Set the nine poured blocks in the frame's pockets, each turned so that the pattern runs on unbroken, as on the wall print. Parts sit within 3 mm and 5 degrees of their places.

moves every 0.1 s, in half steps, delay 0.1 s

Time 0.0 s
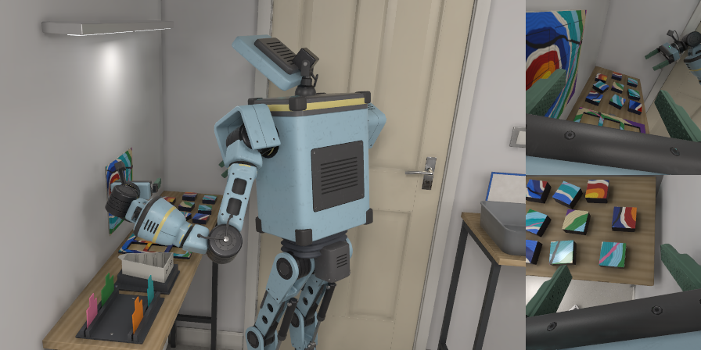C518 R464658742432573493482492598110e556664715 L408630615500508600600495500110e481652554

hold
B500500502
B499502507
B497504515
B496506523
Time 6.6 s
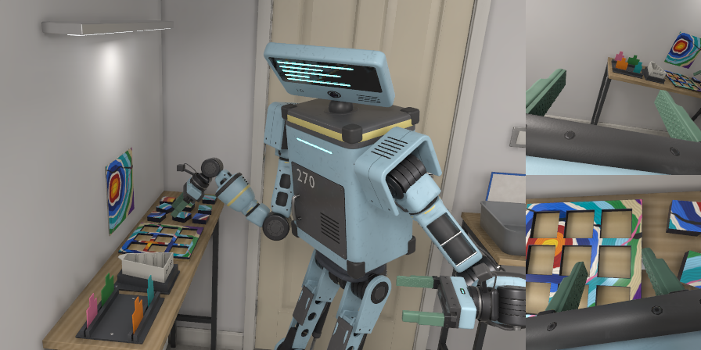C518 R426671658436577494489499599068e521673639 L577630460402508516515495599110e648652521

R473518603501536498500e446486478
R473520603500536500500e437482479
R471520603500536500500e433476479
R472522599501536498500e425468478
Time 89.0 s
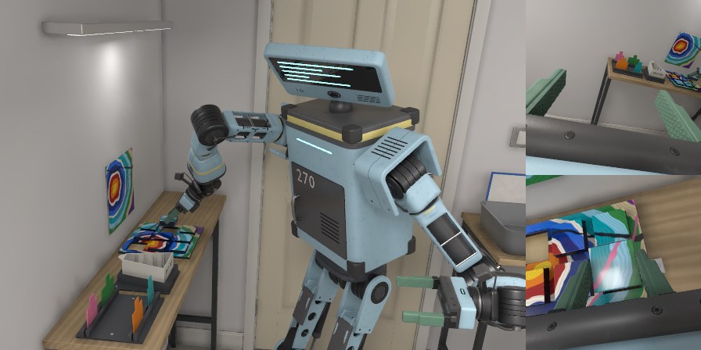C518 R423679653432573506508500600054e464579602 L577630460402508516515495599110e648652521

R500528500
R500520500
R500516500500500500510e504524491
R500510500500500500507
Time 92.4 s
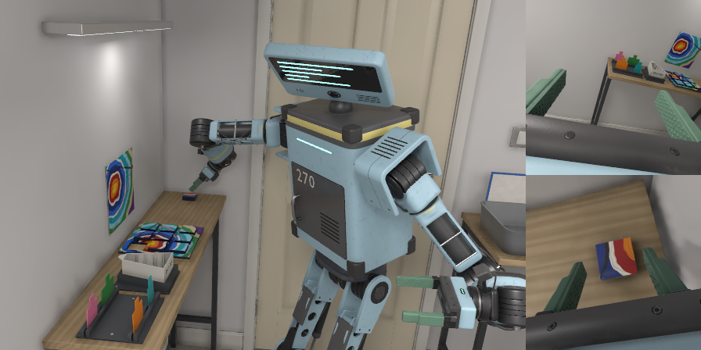C518 R433681744435576506510500599071e452602675 L577630460402508516515495599110e648652521

hold
R488520502
R480536502499502497500
R481538503
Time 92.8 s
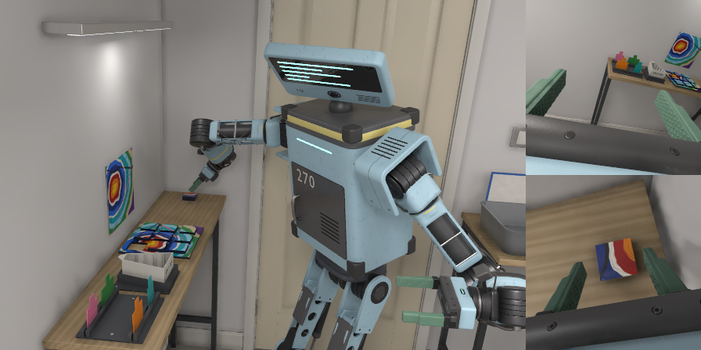C518 R432682744435576507510500599071e452603675 L577630460402508516515495599110e648652521

R488530502
R496522500
R498514499
R498506499
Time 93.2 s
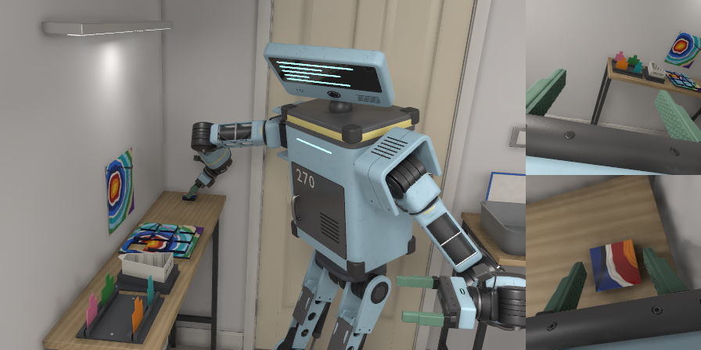C518 R429689745436576507511500599071e453606676 L577630460402508516515495599110e648652521

hold
hold
R500500500500500500473
hold
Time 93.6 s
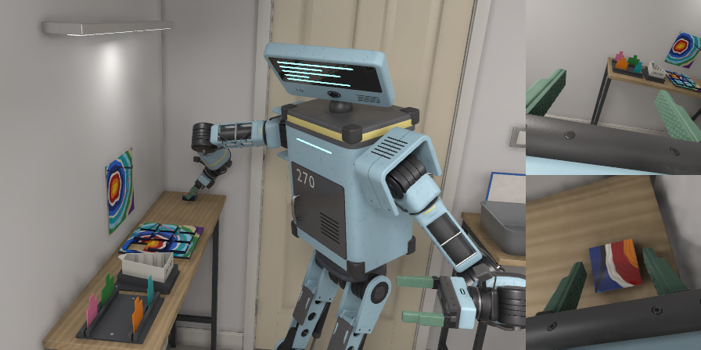C518 R429690745436576507511500599071e453607676 L577630460402508516515495599110e648652521

hold
hold
hold
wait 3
R500480500
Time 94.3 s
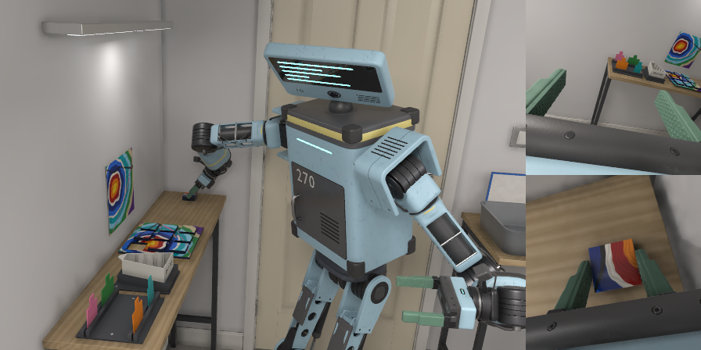C518 R429690745436576507511500599054e453607676 L577630460402508516515495599110e648652521

R499458497
R497442481501506503500
R493438465501512503500
R487448443502520501500
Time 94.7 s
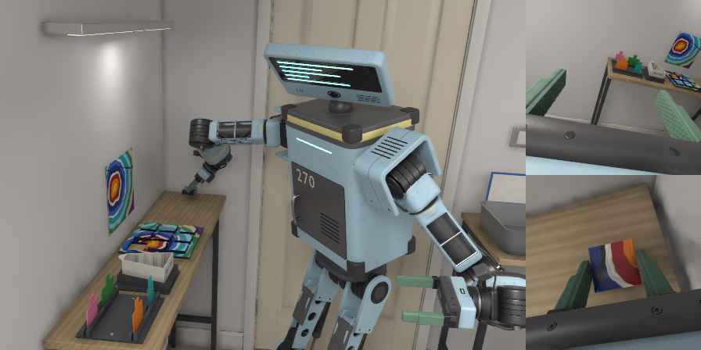C518 R428680742435576509514500599054e451602673 L577630460402508516515495599110e648652521

R482466423500528500500
R480480407500534500500
R480488401500536500500
R481492399500536500500
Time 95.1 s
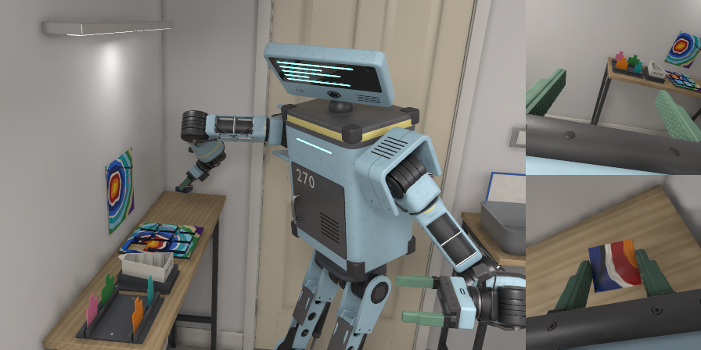C518 R425673725439576523535500594054e447591652 L577630460402508516515495599110e648652521

R481498399500536500500
R479500398500536500500
R479502398500536500500
R482500397500536500500
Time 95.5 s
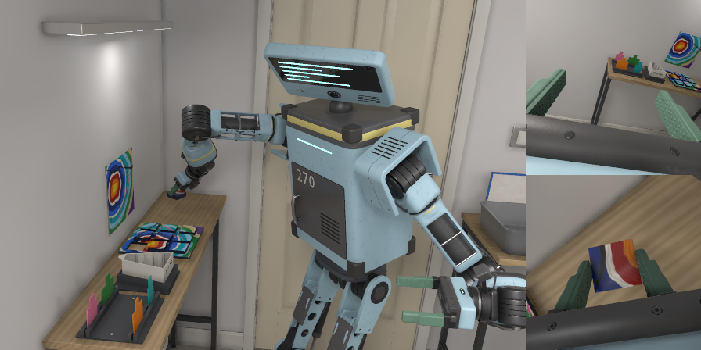C518 R420673703447576538559500581054e451582626 L577630460402508516515495599110e648652521

R482502397500536500500
R481500399500536500500
R481500399500536500500
R481500399500534500500
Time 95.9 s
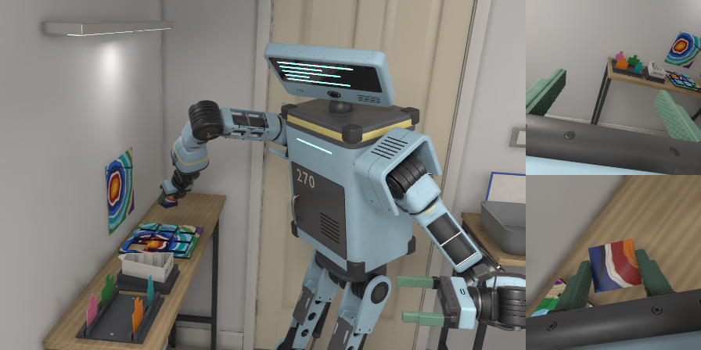C518 R417673681459575551578500563054e461576607 L577630460402508516515495599110e648652521

R479502398498536499500
R481502399498536499500
R483500400500536500500
R484500398501536498500e516518476
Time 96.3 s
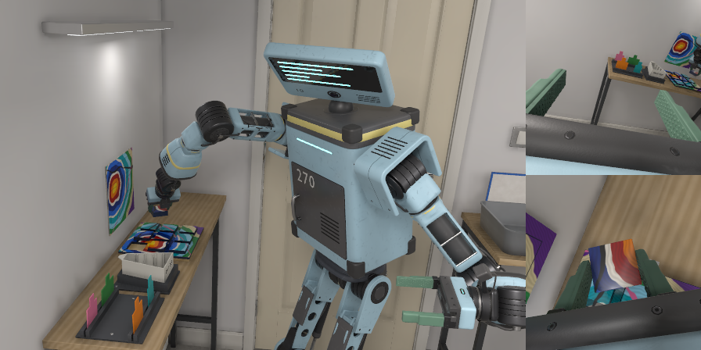C518 R412673659474576560592501540054e469574598 L577630460402508516515495599110e648652521

R484502398501536498500e506524485
R483504400500536500500e499534491
R485510401500536500500e494548498
R482510406500534500500e490560502
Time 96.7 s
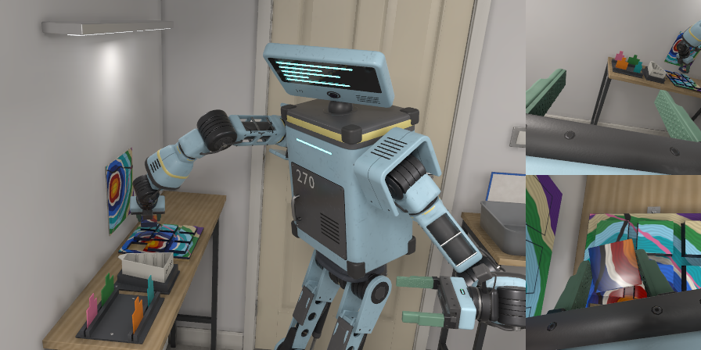C518 R409674638491576565599500514054e471580593 L577630460402508516515495599110e648652521

R485516416500530500500e491576507
R489522433500524500500e490576509
R489518452500516500500e492560514
R497516477e494536510
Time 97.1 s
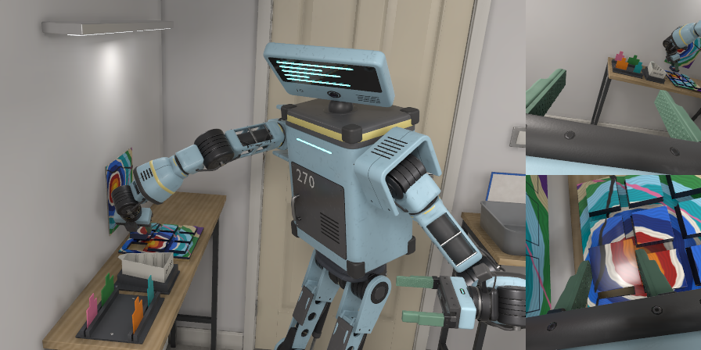C518 R405677621504575566600500493054e469594595 L577630460402508516515495599110e648652521

Re498508504
R500498500497500501500
hold
R500498500500500500500
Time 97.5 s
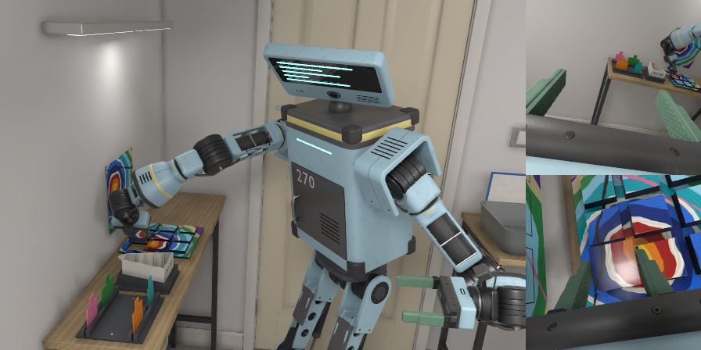C518 R405678619506576565600500491054e468599596 L577630460402508516515495599110e648652521

hold
R500500500
R497504501
R492518503498500499500
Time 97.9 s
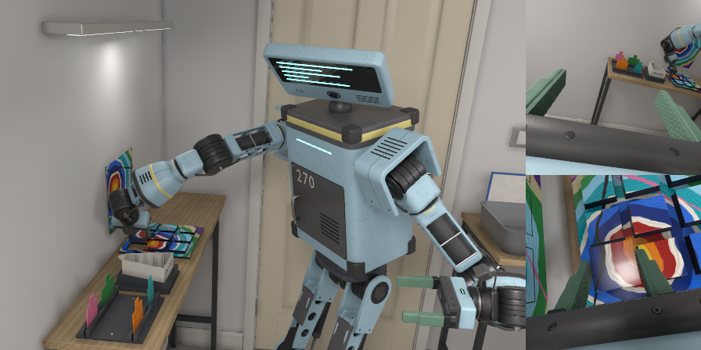C518 R405678619506576565600500491054e468598596 L577630460402508516515495599110e648652521

R485532505497500501500e492540520
R488536504497500501500e494544519
R496530500
R501522498
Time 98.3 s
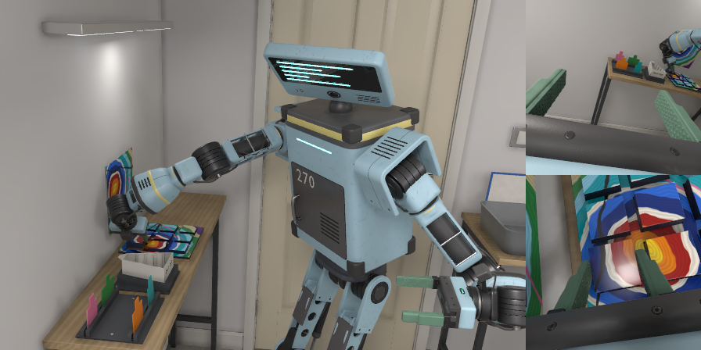C518 R403684620506577564600500491054e467605599 L576630460402508516515495599110e648652521

R501516498500500500510
R500510500500500500507
hold
hold
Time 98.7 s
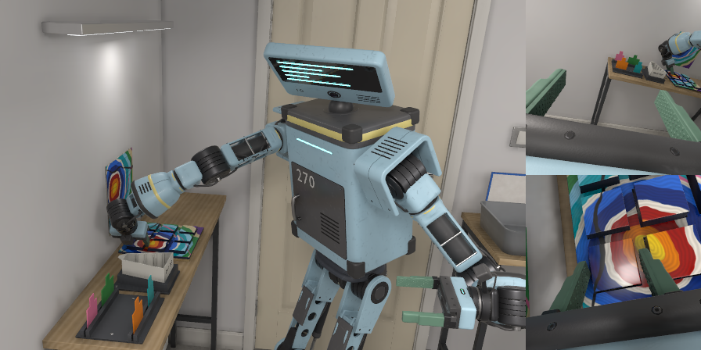C518 R403687620506577564600500491061e466609601 L577630460402508516515495599110e648652521

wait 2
R500480500
R500462500
R500468500e512484481
Re514512486
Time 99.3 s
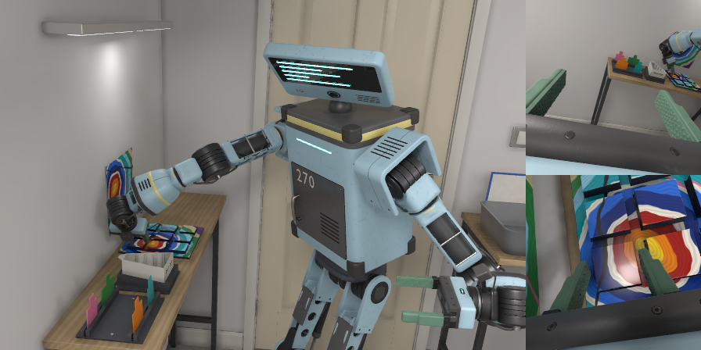C518 R403683620505577564600500491061e467605599 L577630460402508516515495599110e648652521

Re513524490
Re512524492
Re511524494
Re510524496
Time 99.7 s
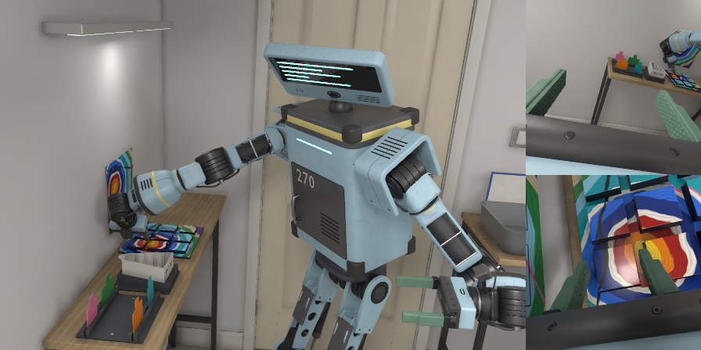C518 R403682620505577564600500491061e470609596 L577630460402508516515495599110e648652521

Re510524498
Re509526499
R502502501e508526501
Re507526503
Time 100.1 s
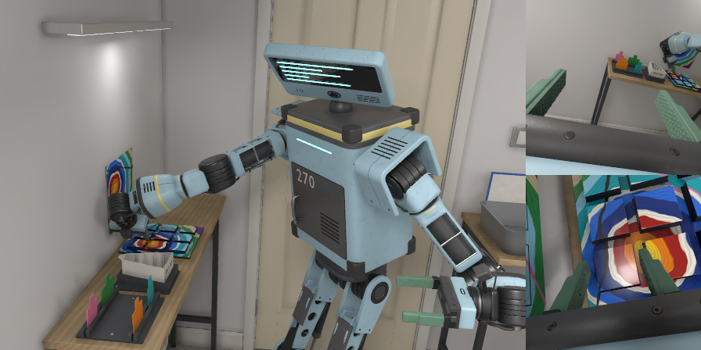C518 R403682620505577564600500491061e472614596 L577630460402508516515495599110e648652521

Re507526505
Re506528507
Re504526506
Re503526508
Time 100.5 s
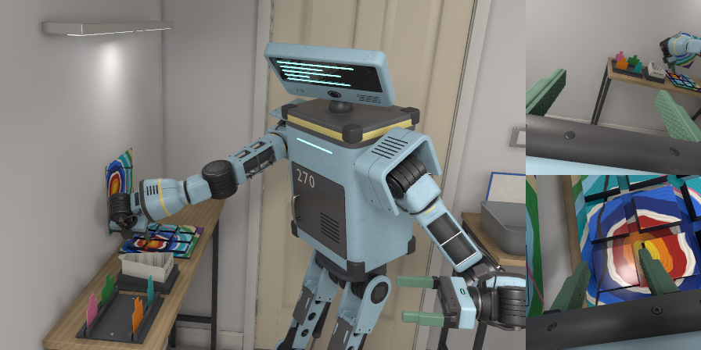C518 R403682620505577564600500491061e474621597 L577630460402508516515495599110e648652521

Re502526510
R500500500e502524512
Re501524513
R502502501e500524515
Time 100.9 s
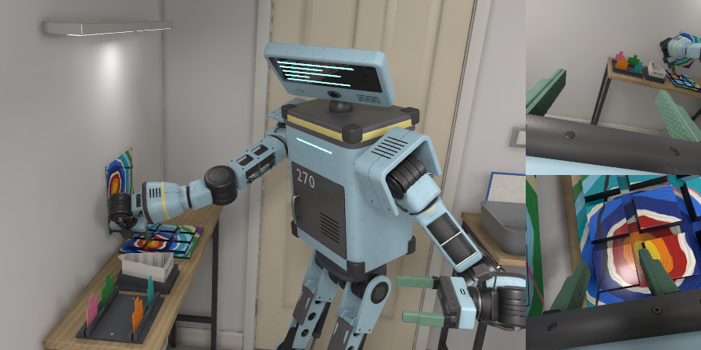C518 R403682620505577564600501491061e475625599 L577630460402508516515495599110e648652521

Re498524514
Re498522516
R500502500501502498500e497522518
Re494520519
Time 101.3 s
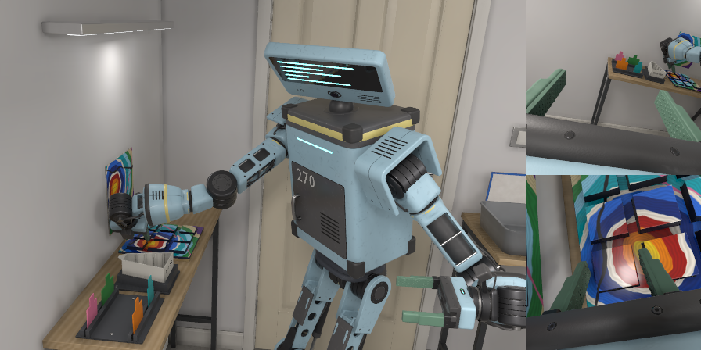C518 R403682620505577564600501491061e475630602 L577630460402508516515495599110e648652521

R502500501e496518520
R502490496500500500519e500512515
R510474487e508506497
R517456470e517498479
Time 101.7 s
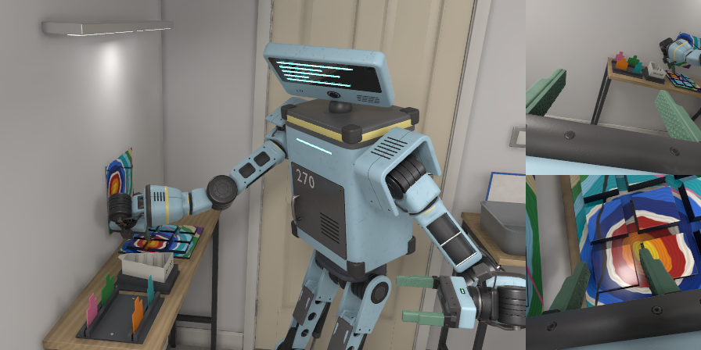C518 R403681619506577564600500491069e474633606 L577630460402508516515495599110e648652521

R525450450502500501500
R534458438504500500500
R538466434504500500500
R535468436503500499500
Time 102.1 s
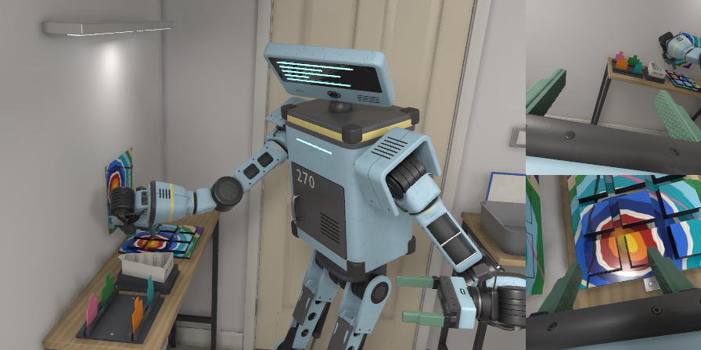C518 R408672610506576565600500491080e478632600 L577630460402508516515495599110e648652521

R527476451503500499500e509488484
R517484468503500499500e502496496
R507494488
hold
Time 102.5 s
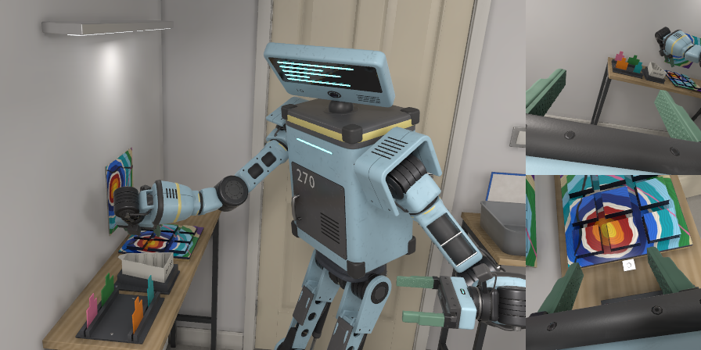C518 R414667599506574567600500491080e481630596 L577630460402508516515495599110e648652521

R500498500
hold
hold
hold
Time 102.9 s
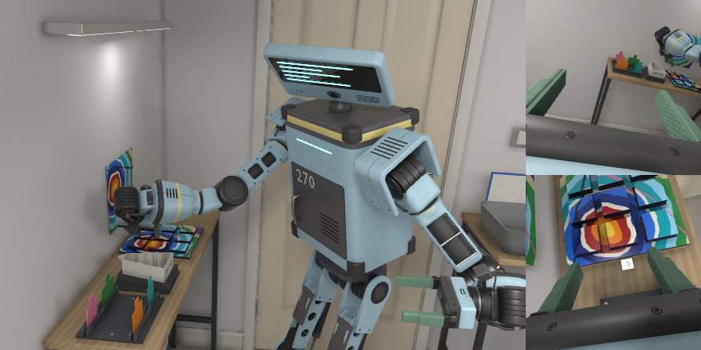C518 R415666599506574567600500491080e481630596 L577630460402508516515495599110e648652521

hold
hold
hold
hold
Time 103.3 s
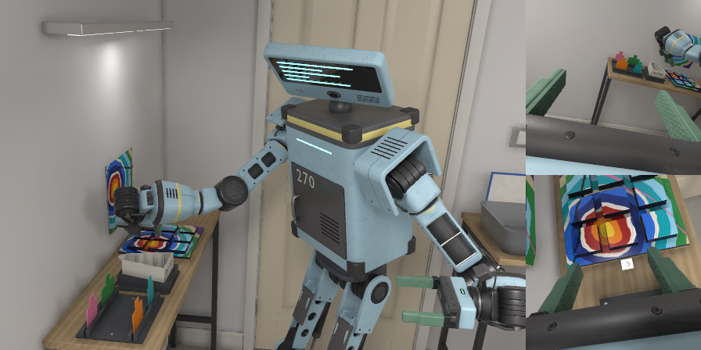C518 R415666599506574567600500491080e481630596 L577630460402508516515495599110e648652521

hold
hold
hold
hold
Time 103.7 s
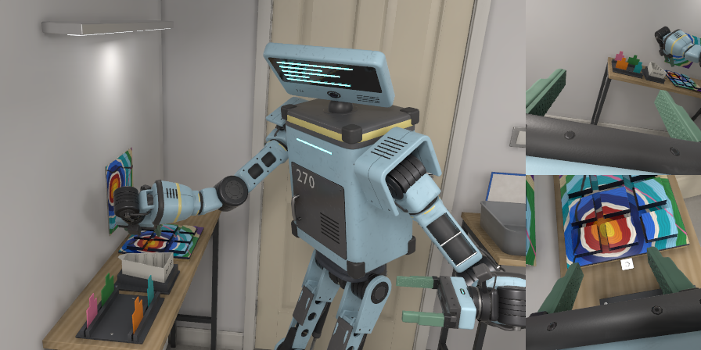C518 R415666599506574567600500491080e481630596 L577630460402508516515495599110e648652521

done
